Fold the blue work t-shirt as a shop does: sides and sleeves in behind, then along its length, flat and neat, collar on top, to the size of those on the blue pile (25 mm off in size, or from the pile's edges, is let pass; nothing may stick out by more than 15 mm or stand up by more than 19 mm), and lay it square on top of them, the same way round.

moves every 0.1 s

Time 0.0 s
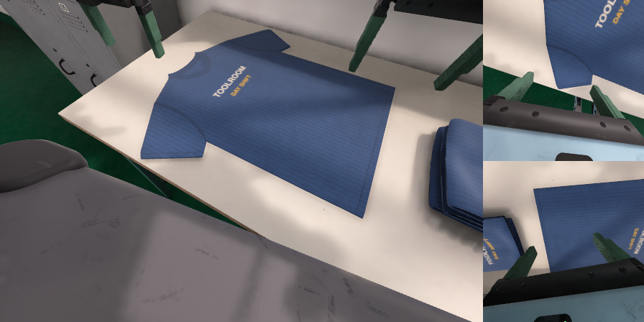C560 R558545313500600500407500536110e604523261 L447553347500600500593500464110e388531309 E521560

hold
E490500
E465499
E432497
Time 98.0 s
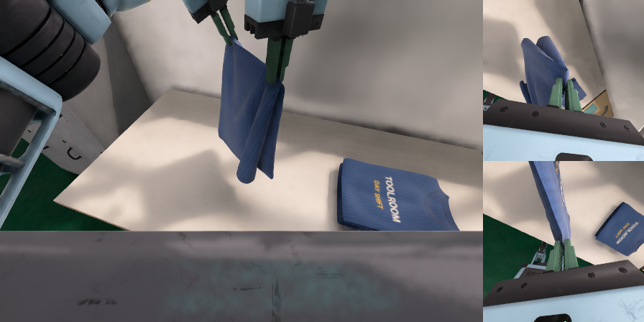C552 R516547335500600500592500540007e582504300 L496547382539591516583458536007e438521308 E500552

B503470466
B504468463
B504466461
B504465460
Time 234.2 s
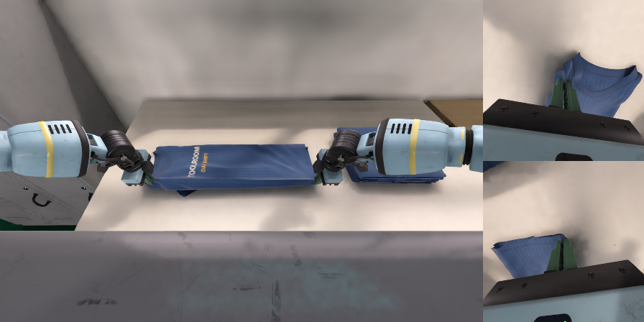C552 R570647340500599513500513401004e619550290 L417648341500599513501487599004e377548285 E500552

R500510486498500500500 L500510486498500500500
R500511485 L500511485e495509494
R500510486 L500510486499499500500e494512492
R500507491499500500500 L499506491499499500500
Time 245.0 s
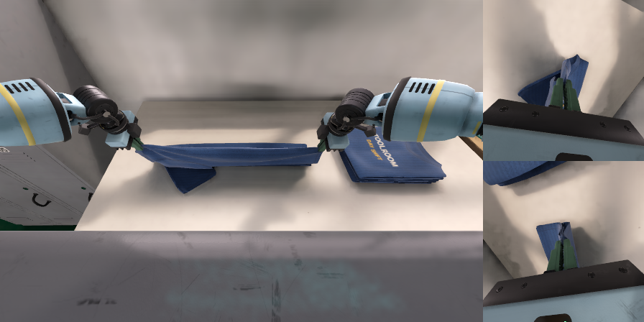C552 R570623360500597524500524403004e617541292 L412621360500597524501476597004e375541284 E500552

hold
hold
hold
hold
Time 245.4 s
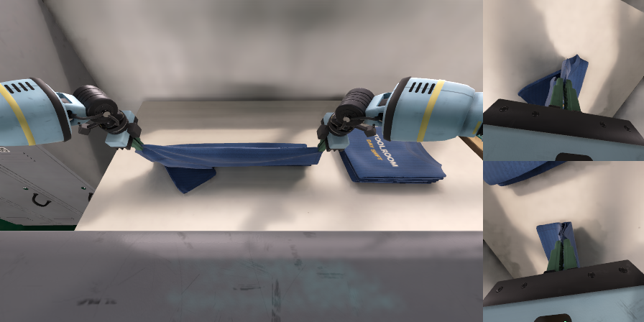C552 R570623360500597524500524403004e617541292 L412621360500597524501476597004e375541284 E500552

hold
hold
hold
hold
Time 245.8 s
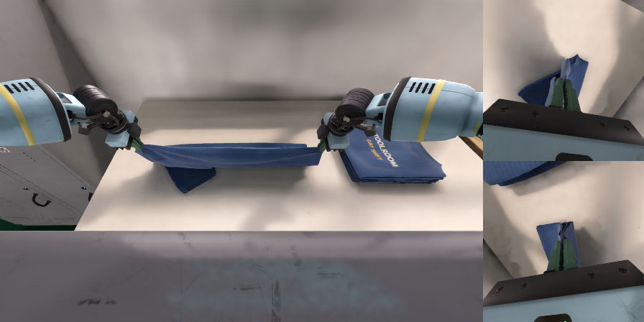C552 R570623360500597524500524403004e617541292 L412621360500597524501476597004e375541284 E500552

hold
hold
hold
hold
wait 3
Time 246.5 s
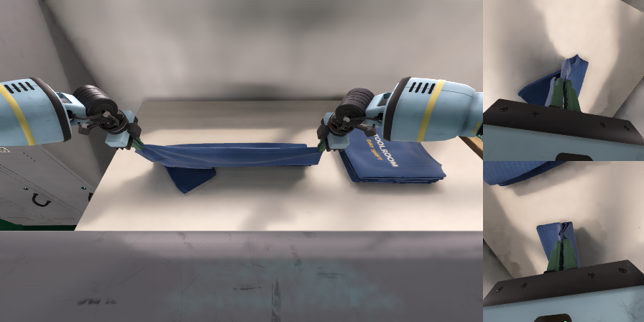C552 R570623360500597524500524403004e617541292 L412621360500597524501476597004e375541284 E500552

R500502493 L500504495
R500504486501500500500 L500507489501500500500
R500504483 L500509486
R500504484502500501500 L500508486502500500500
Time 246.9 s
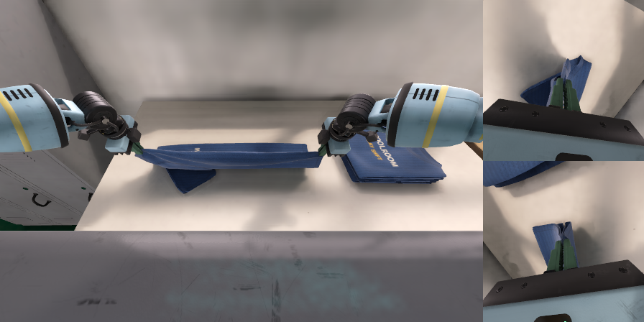C552 R570625355500597525500525403004e620541290 L412624357500597525501475597004e373542282 E500552

R500504485e507498493 L500509487
R500506485501501500500 L500509488502499500500
R500510488502500499500 L500512489502500500500
R500517489502500500500 L500515488502500500500
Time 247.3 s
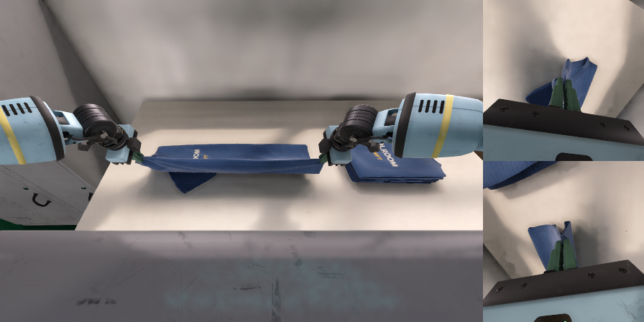C552 R570628349500596528500528404004e622541287 L412628351500596528500472596004e371543279 E500552

R500519491502500500500 L499516488502500500500e496504495
R500519490503500500500e504514496 L500516488503500500500e496504495
R500518486504500500500e508518491 L500517485504500500500
R500517481504500500500e511521486 L499517480504500500500
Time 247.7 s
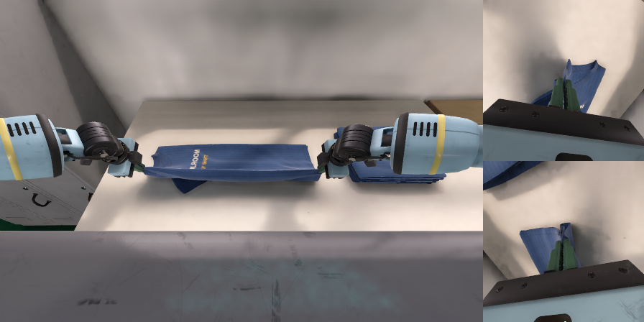C552 R570636344500595532500532405004e624547285 L412636345500595532500468595004e369545275 E500552

R501516478504500500500e511521484 L499516478504500500500
R501517477504500500500e511521484 L500517478504500500500
R500517477504500500500e510524482 L500517478504500500500
R500517477504500500500e509525481 L500516479504500500500
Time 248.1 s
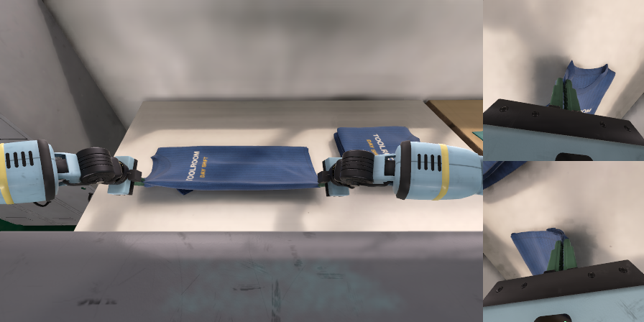C552 R570643334500593537500537407004e629557278 L412643336500593537501463593004e365549270 E500552

R500514480504500500500e507521482 L500513481504500500500
R500514482503500500500e505519484 L499514482503500500500
R500512484503500500500e505517484 L499512485504500500500
R500512483503500500500e504516484 L500512484503500500500
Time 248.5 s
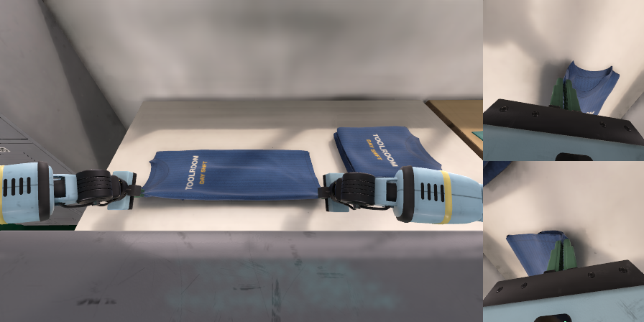C552 R570649326500591541500541409004e632565271 L412649328500591542501458591004e363553266 E500552

R500513483504500500500e504516484 L500513484503500500500
R501511485504500500500e503514485 L500511485503500500500
R500508490e502509491 L499507490502500500500
hold
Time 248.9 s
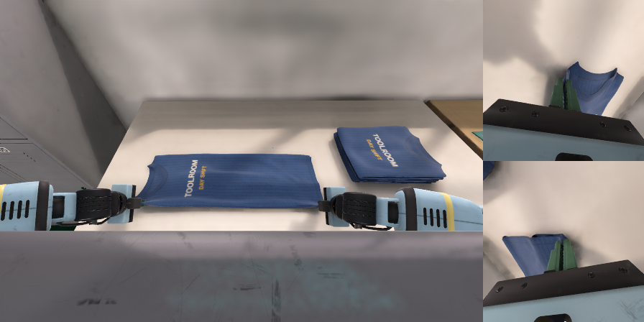C552 R570653320500589545500545411004e633571265 L412653322500589545501455589004e362555262 E500552

R500500500
L500501501
hold
hold
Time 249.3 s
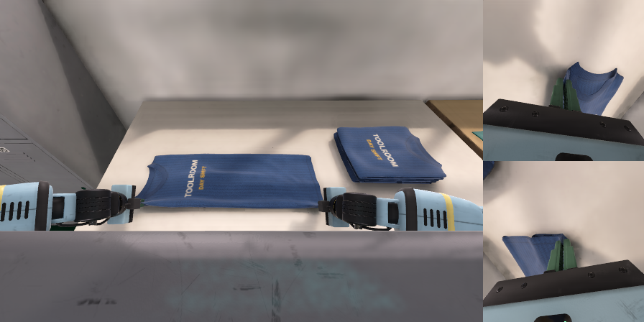C552 R570653320500589545500545411004e633571265 L412653322501589545501455589004e362555262 E500552

R500502500 L500501500501499501500
R501503500500501499514e499505497 L500503501501499501514
R501502500500501499505e499506496 L500502501500500500505e500504499
R500500500499500500500e500504496
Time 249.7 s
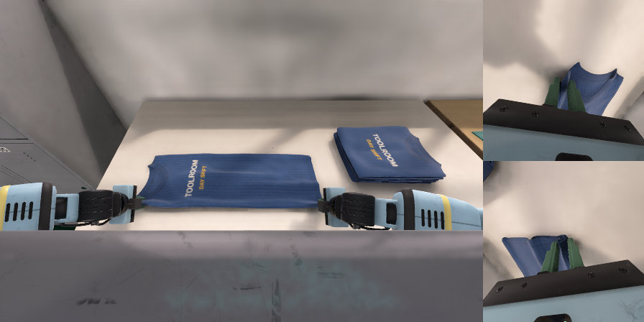C552 R570654320501589545499545411018e633572264 L412654323500589546500454589016e363556263 E500552

Re500504497 L499500499499500500505
R500499500499500500514 L500499500499500500514
Re500504497
R500499500499500500510 L501499500499500500500
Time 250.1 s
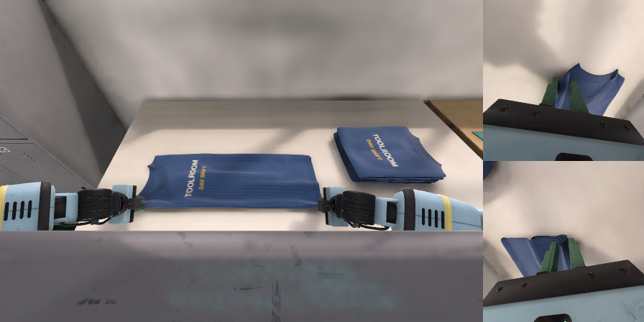C552 R570654320501590544499544410022e633574263 L412654322500590544500456590022e363556262 E500552

R500496497497500500500 L500495498497500500500
R500491495495500500500 L500491495494500500504
R500489494493500500500 L500490493493500500500
R500489494492500500507 L501490493493500500504
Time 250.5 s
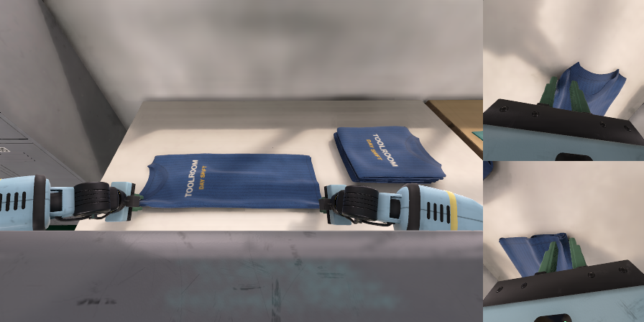C552 R570652318501592539499539408024e633572263 L412651321500592539500461592026e362554262 E500552

R500487494491500500500 L500487494491500500500
R500484494490500500503 L500483494489500500504
R500482494489500500500 L501481494488500500500
R500480494488500500506 L501481494488500500505
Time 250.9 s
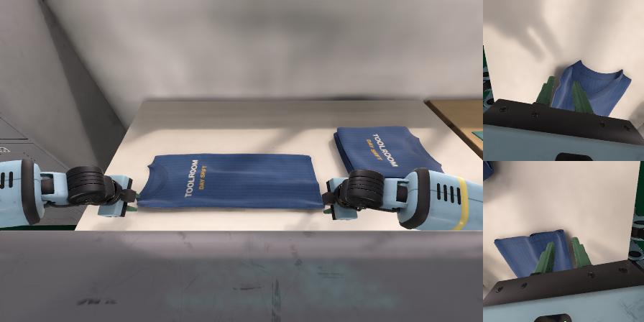C552 R570645316501597526499526403034e634568265 L412645318499597526500474597034e362550262 E500552

R499472497488500501500 L500474496488500500500
R499465501488500501504 L500465499488500500505e501484504
R500461502488500500500 L501460500488500499500e502482505
R500463502489500500500 L501463500489501499500
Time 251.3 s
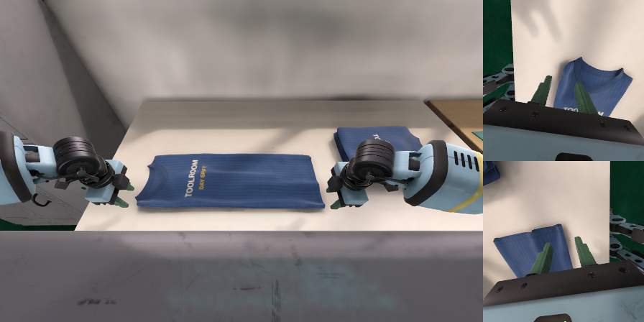C552 R570630315500600506499506400044e633563269 L412630317500600506500494600044e362544263 E500552

R500477502493500500500 L500477501493500500500
R500492500
hold
R500500500
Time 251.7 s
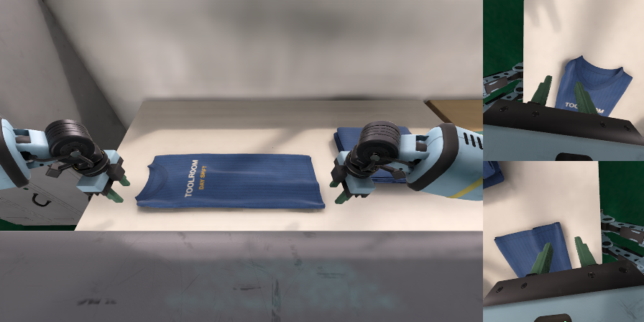C552 R570624315500600500500500400044e633561271 L412624317500600500500500600044e362542264 E500552

hold
hold
hold
L500500501
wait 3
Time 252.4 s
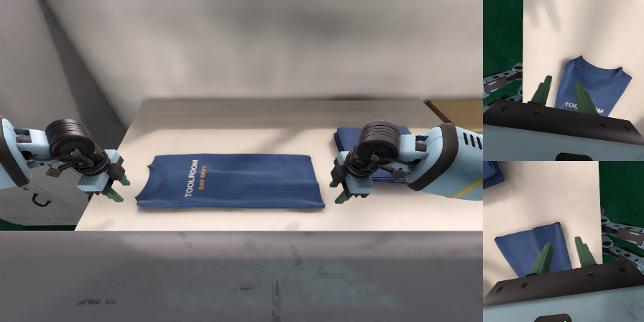C552 R570624315500600500499500400044e633561271 L412624317500600500500500600044e362542265 E500552

B500499502
B502495507
R500500500 B504489515
B506483523
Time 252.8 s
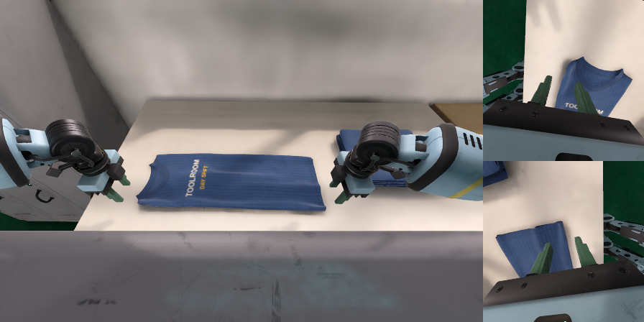C552 R570624315500600500499500400044e633561269 L412624318500600500500500600044e362542266 E500552

B507477531
B509473537
B510470541
B511467545
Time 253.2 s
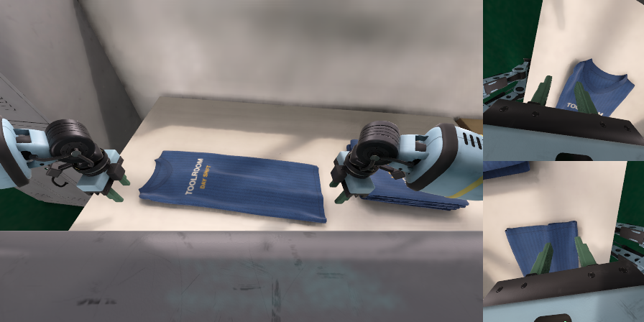C552 R570624315500600500499500400044e632561268 L412624318500600500500500600044e361542266 E500552

B512466548
B513465549
B513465548
B512466546
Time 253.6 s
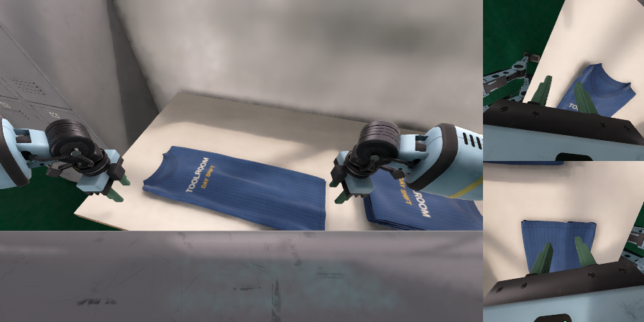C552 R570624315500600500499500400044e633561271 L412624317500600500500500600044e362542265 E500552

B511469543
B510472539
B508476534
B506481527
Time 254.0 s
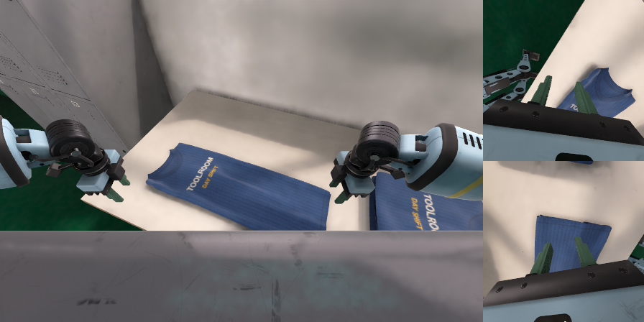C552 R570624315500600500500500400044e632561269 L412624317499600500500500600044e361542265 E500552

B505486519
B503491512
hold
hold
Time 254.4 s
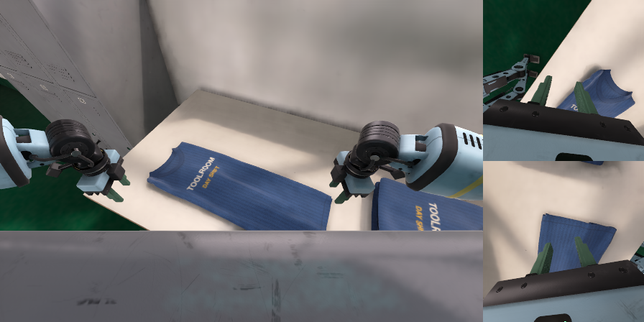C552 R570624315500600500500500400044e632561271 L412624317499600500500500600044e362542264 E500552

hold
hold
hold
R498500503500492500500 L505500500500498500500
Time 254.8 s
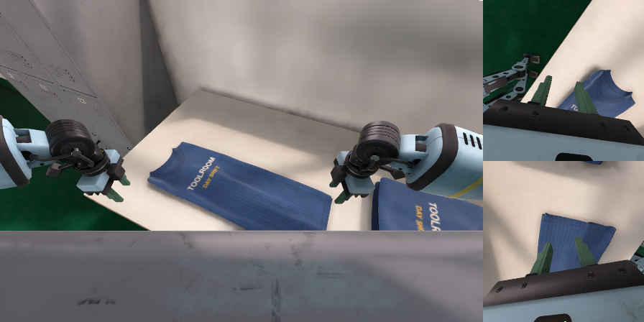C552 R570624315500600500501500400044e633561271 L412624317500600500499500600044e362542264 E500552

R494500505499484501500 L508500500501495499500
R492500507499482501500 L510500500501495499500
R492500507499482500500 L510500500501495499500
R492500507499482500500 L510500500501495499500
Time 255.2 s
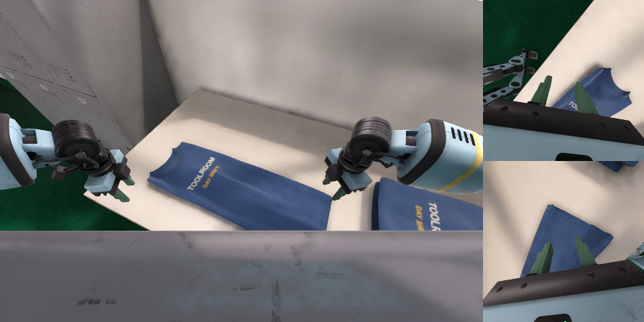C552 R567624318500600498528498404044e630562274 L417624317501600502492498600044e363542266 E500552

R493499506499482501500 L510500500501495499500
R493499506500483501500 L510500500501495500500
R493500507500483501500 L510500499501495500500
R492500507499483501500 L510500499501495499500
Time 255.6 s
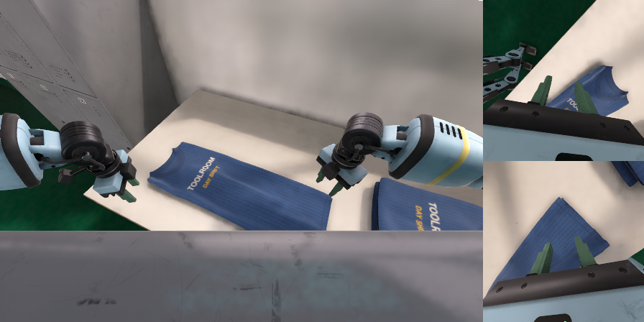C552 R564624321499600497552498414044e628562278 L421624317501600503484497599044e364542268 E500552

R492500507499482501500 L509500500501495499500
R493500506500482501500 L509500501501495499500
R493500506500483501500 L510500500501495499500
R493499506499483501500 L511500500501495499500
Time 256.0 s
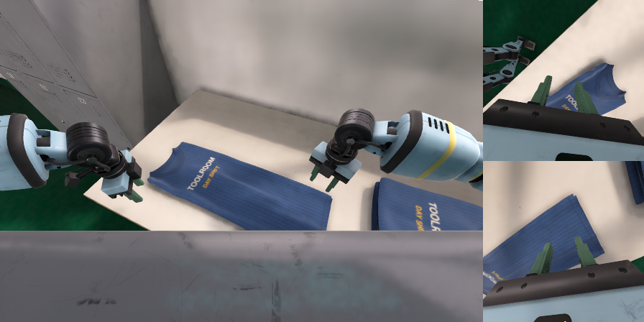C552 R560624324498600496573499431044e625563281 L425624317503600505477496597044e365542270 E500552

R493500507499482501500e493497509 L510500500501495499500
R492500507500482501500 L509500500501495499500
R492500507500483502500 L509500500501495499500
R492499506499483502500 L510500499501495499500
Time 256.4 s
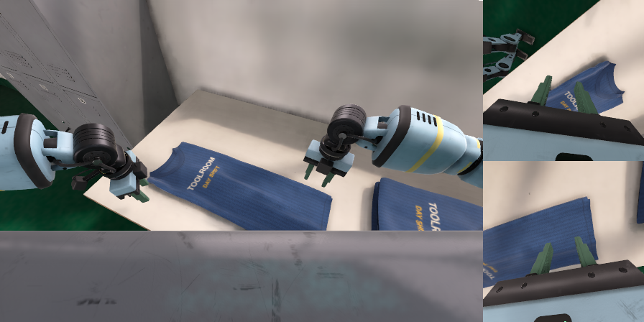C552 R557624326497600494587500450044e622562285 L429624317503600507470495595044e367543272 E500552

R493499507500483501500 L511500499501495499500
R493500507500482501500 L510500500501495499500
R493500506500482502500 L510500501501495499500
R493500506500483502500 L510500500501495499500
